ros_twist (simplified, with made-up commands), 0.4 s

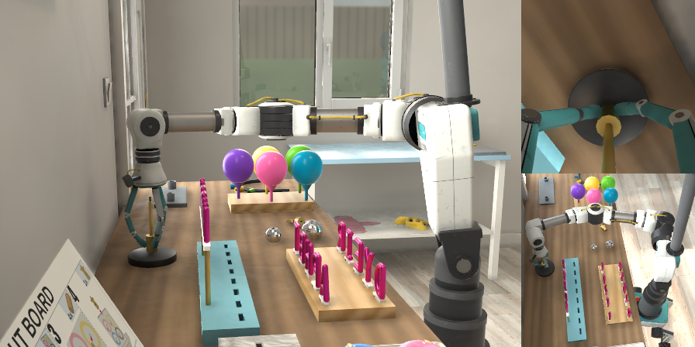R 736 -9 46, 0 0 -100, 67 -74 0, 21, tips 0 -15 198, 15 7 199, -15 11 199. Base. Camera 283 1389 493, 13 -97 -19, -99 -13 0

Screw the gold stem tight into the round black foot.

twist: {linear: {x: 0.003, y: 0.000, z: -0.001}, angular: {x: 0.01, y: 0.01, z: -2.23}}
gripper: {position: 0.006}
thumb: {thumb_x: 0.000, thumb_y: 0.010, thumb_z: -0.004}
index: {index_x: -0.016, index_y: -0.006, index_z: -0.006}
middle: {middle_x: 0.014, middle_y: -0.010, middle_z: -0.007}
cmd_vel: {linear: {x: 0.000, y: 0.000}, angular: {z: 0.000}}
